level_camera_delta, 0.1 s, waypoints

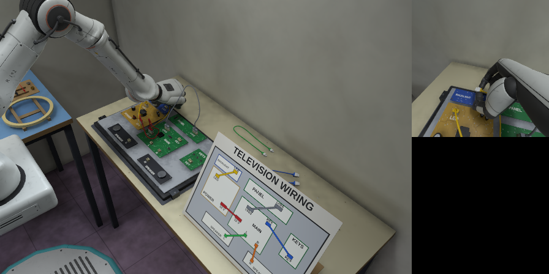R -164 907 1220, -18 88 44, 83 -10 54, 2, tips 26 49 154, 26 82 156, 9 64 90, -14 61 80, -31 59 73. Base. Camera 967, 0 67 74, 100 0 0

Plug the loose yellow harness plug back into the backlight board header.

R502495501500490488498t501506498i501494497m500499501r500500500l501499502 B500500500
